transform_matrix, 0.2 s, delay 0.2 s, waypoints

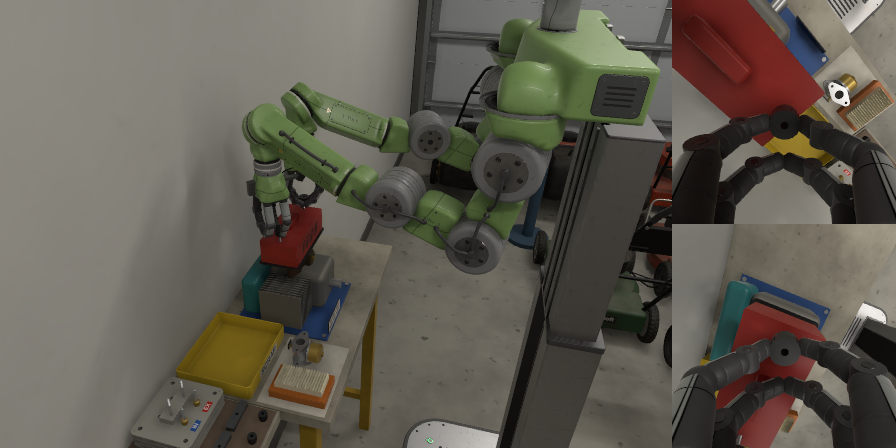R 541 -57 1147, 0 0 -100, -93 -38 0, 18, tips 18 -16 146, 18 18 146, -18 5 142, -18 -6 142. L 564 101 1146, 0 0 -100, -70 71 0, 18, tips 18 17 146, 18 -17 146, -18 -5 142, -18 6 142. Base. Camera 156 1040 1771, 23 -83 -51, -96 -27 0
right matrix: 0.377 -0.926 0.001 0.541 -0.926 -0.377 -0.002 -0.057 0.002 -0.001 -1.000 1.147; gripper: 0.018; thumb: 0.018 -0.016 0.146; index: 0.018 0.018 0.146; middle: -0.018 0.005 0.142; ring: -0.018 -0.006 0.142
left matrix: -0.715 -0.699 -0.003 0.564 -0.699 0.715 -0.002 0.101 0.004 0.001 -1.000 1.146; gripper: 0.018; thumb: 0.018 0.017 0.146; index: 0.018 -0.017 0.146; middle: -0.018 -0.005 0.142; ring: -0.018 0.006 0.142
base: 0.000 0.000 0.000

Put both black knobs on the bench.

right matrix: 0.377 -0.926 0.001 0.539 -0.926 -0.377 -0.002 -0.068 0.003 0.000 -1.000 1.147; gripper: 0.004; thumb: 0.018 0.001 0.138; index: 0.019 -0.008 0.135; middle: -0.018 -0.008 0.135; ring: -0.018 0.007 0.135
left matrix: -0.751 -0.660 -0.005 0.564 -0.660 0.751 -0.002 0.097 0.005 0.002 -1.000 1.148; gripper: 0.004; thumb: 0.019 -0.001 0.138; index: 0.018 0.007 0.135; middle: -0.018 0.006 0.135; ring: -0.018 -0.006 0.135
